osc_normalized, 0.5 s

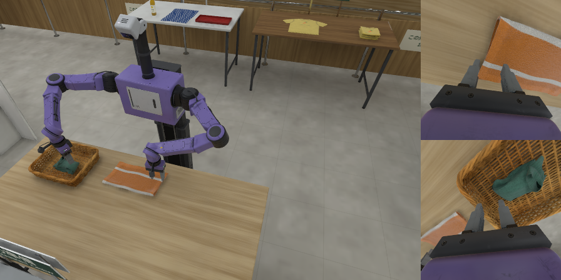R 479 -314 936, 0 1 -100, -36 -93 -1, 34. L 368 160 860, 0 -3 -100, 18 -98 3, 48. Base. Camera 1100 763 2010, -67 -26 -70, -36 93 -1

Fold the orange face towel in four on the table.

[0.000, 0.000, 0.000, 0.000, 0.000, 0.000, 0.27, 0.022, 0.014, -0.003, 0.023, 0.005, -0.130, -0.02, 0.000, 0.000, 0.000]
